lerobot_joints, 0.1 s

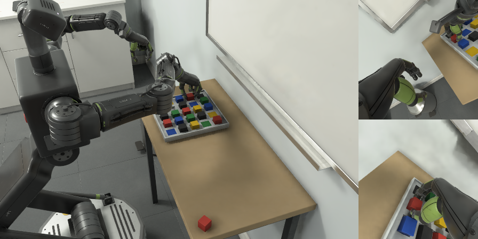R joints 83 -9 -91 58 47 -76 80, 586 123 797, 1 1 -100, 100 -10 1, 25, tips 15 26 124, 23 66 125, 6 66 125, -10 42 56, -22 42 51. L joints 98 82 -87 121 75 -68 37, 442 339 912, 0 0 -100, -100 9 0, 37, tips 15 -21 124, 23 -73 125, 6 -73 125, -10 -41 66, -21 -39 59. Torso joints 295. Base. Camera 45 -1077 1669, 30 74 -61, 92 -40 -3
{"right_j1.pos": 82.6, "right_j2.pos": -9.0, "right_j3.pos": -91.1, "right_j4.pos": 58.5, "right_j5.pos": 46.7, "right_j6.pos": -76.1, "right_j7.pos": 79.6, "right_grip.pos": 26, "right_thumb_x.pos": 15.0, "right_thumb_y.pos": 26.3, "right_thumb_z.pos": 123.8, "right_index_x.pos": 23.3, "right_index_y.pos": 65.8, "right_index_z.pos": 125.3, "right_middle_x.pos": 6.2, "right_middle_y.pos": 66.2, "right_middle_z.pos": 125.2, "right_ring_x.pos": -10.4, "right_ring_y.pos": 41.9, "right_ring_z.pos": 56.0, "right_little_x.pos": -22.1, "right_little_y.pos": 42.2, "right_little_z.pos": 50.9, "left_j1.pos": 97.9, "left_j2.pos": 82.3, "left_j3.pos": -87.1, "left_j4.pos": 121.4, "left_j5.pos": 75.1, "left_j6.pos": -68.0, "left_j7.pos": 36.9, "left_grip.pos": 39, "left_thumb_x.pos": 15.0, "left_thumb_y.pos": -20.7, "left_thumb_z.pos": 124.1, "left_index_x.pos": 23.4, "left_index_y.pos": -72.9, "left_index_z.pos": 125.0, "left_middle_x.pos": 6.2, "left_middle_y.pos": -72.8, "left_middle_z.pos": 125.4, "left_ring_x.pos": -9.8, "left_ring_y.pos": -40.6, "left_ring_z.pos": 66.1, "left_little_x.pos": -21.4, "left_little_y.pos": -39.3, "left_little_z.pos": 59.1, "t1.pos": 295.3, "forward.pos": 0.0, "left.pos": 0.0, "turn_left.pos": 0.0}

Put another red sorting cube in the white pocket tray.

{"right_j1.pos": 82.5, "right_j2.pos": -9.0, "right_j3.pos": -91.1, "right_j4.pos": 58.5, "right_j5.pos": 46.7, "right_j6.pos": -76.0, "right_j7.pos": 79.6, "right_grip.pos": 11, "right_thumb_x.pos": 15.0, "right_thumb_y.pos": 31.8, "right_thumb_z.pos": 122.9, "right_index_x.pos": 23.3, "right_index_y.pos": 62.8, "right_index_z.pos": 124.8, "right_middle_x.pos": 6.2, "right_middle_y.pos": 63.2, "right_middle_z.pos": 124.2, "right_ring_x.pos": -10.6, "right_ring_y.pos": 42.2, "right_ring_z.pos": 55.9, "right_little_x.pos": -21.7, "right_little_y.pos": 42.2, "right_little_z.pos": 50.7, "left_j1.pos": 97.9, "left_j2.pos": 82.3, "left_j3.pos": -87.1, "left_j4.pos": 121.3, "left_j5.pos": 75.1, "left_j6.pos": -68.0, "left_j7.pos": 36.9, "left_grip.pos": 38, "left_thumb_x.pos": 15.2, "left_thumb_y.pos": -20.5, "left_thumb_z.pos": 124.1, "left_index_x.pos": 23.4, "left_index_y.pos": -72.5, "left_index_z.pos": 124.9, "left_middle_x.pos": 6.1, "left_middle_y.pos": -72.7, "left_middle_z.pos": 125.4, "left_ring_x.pos": -9.8, "left_ring_y.pos": -40.6, "left_ring_z.pos": 66.2, "left_little_x.pos": -21.3, "left_little_y.pos": -39.5, "left_little_z.pos": 59.1, "t1.pos": 295.3, "forward.pos": -0.3, "left.pos": -0.2, "turn_left.pos": 0.0}
